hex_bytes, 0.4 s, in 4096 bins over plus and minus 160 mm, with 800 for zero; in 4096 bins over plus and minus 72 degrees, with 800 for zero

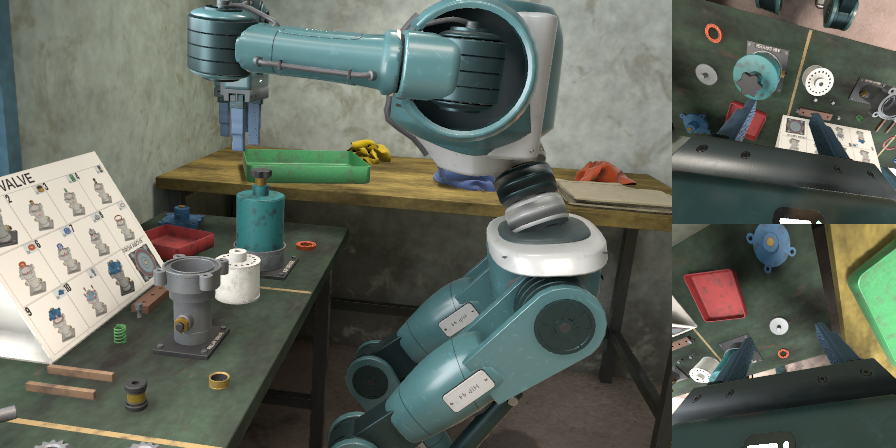R -220 182 1450, 0 100 0, 30 0 96, 85. L -152 164 1146, 0 100 1, -18 1 -98, 75. Base. Camera 1057, 1 26 97, 100 -5 0

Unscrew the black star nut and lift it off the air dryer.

8008008008008008003A38376A28E97FE80397176B800800800
